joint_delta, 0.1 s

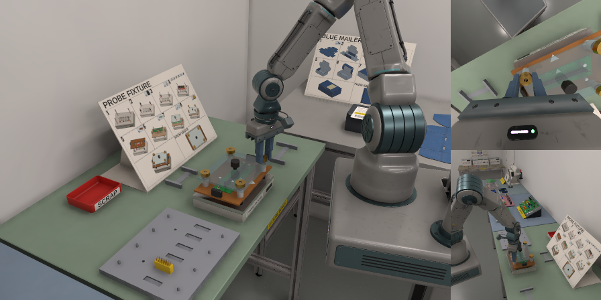R joints 73 37 58 136 -58 37 -116, 374 -138 112, 0 0 -100, 56 83 0, 25. Torso joints 612. Base. Camera 204 920 725, 23 -84 -48, -97 -26 0

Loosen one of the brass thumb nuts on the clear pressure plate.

R524520530500478520403515 T499 B500500500
